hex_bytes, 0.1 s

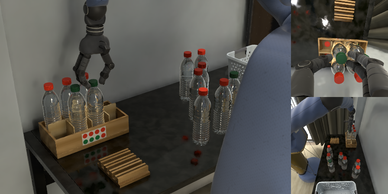R -197 651 1387, -8 100 -4, -82 -9 -57, 41, tips 0 -32 176, 15 33 178, -15 31 178. Camera 1643, -1 46 89, 100 2 0

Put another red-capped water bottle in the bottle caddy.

8087FF79A800800800BC9800800800800800800800800800
